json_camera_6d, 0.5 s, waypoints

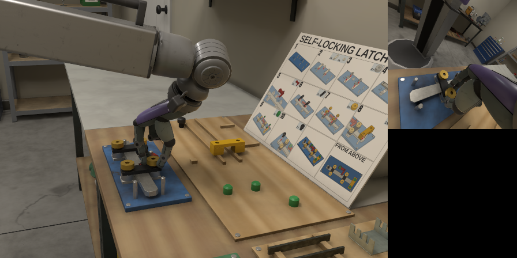R -81 60 776, -3 94 35, -87 -19 45, 19, tips 16 30 122, 23 63 122, 6 64 123, -8 30 71, -17 30 62. Base. Camera 376, 3 -94 -35
{"arm": {"position": [-0.081, 0.060, 0.776], "rotation": [-0.491, 0.291, -0.821, -0.871, -0.191, 0.453], "gripper": 0.019, "thumb": [0.016, 0.030, 0.122], "index": [0.023, 0.063, 0.122], "middle": [0.006, 0.064, 0.123], "ring": [-0.008, 0.030, 0.071], "little": [-0.017, 0.030, 0.062]}, "base": [0.000, 0.000, 0.000]}

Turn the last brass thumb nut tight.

{"arm": {"position": [-0.082, 0.059, 0.777], "rotation": [-0.999, -0.041, 0.028, 0.040, -0.347, 0.937], "gripper": 0.004, "thumb": [0.016, 0.042, 0.118], "index": [0.023, 0.060, 0.122], "middle": [0.005, 0.057, 0.120], "ring": [-0.008, 0.028, 0.065], "little": [-0.016, 0.031, 0.058]}, "base": [0.000, 0.000, 0.000]}
